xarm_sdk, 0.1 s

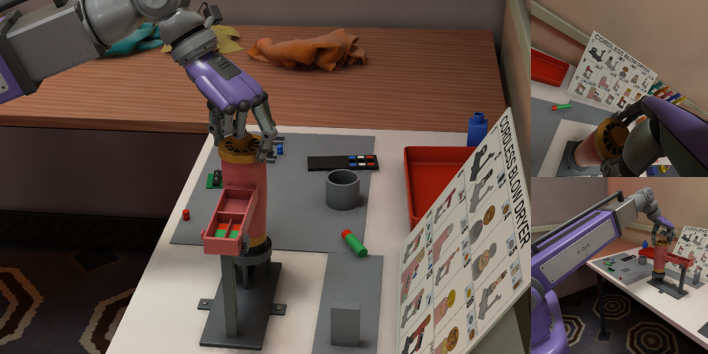R 664 153 233, -1 1 -100, 96 -27 -1, 62, tips 14 8 123, 24 85 123, 6 84 123, -8 28 65, -17 31 57. Base. Camera 1076 -865 795, -31 82 -49, 94 33 -4
arm.set_servo_cartesian([663.7, 153.0, 233.1, -179.2, -0.3, 74.6])
arm.set_gripper_position(563)
arm.move_thumb(14.3, 8.0, 122.9)
arm.move_index(24.5, 84.8, 123.0)
arm.move_middle(6.0, 84.4, 122.9)
arm.move_ring(-8.2, 28.1, 65.1)
arm.move_little(-17.0, 31.1, 56.5)
base.move(0.0, 0.0, 0.0)

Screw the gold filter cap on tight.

arm.set_servo_cartesian([664.4, 153.9, 232.6, -179.9, 0.1, 47.6])
arm.set_gripper_position(430)
arm.move_thumb(20.4, 52.9, 108.9)
arm.move_index(22.0, 59.3, 120.3)
arm.move_middle(5.2, 59.6, 116.0)
arm.move_ring(-8.2, 29.1, 63.1)
arm.move_little(-16.3, 30.3, 57.4)
base.move(0.0, 0.1, 0.0)
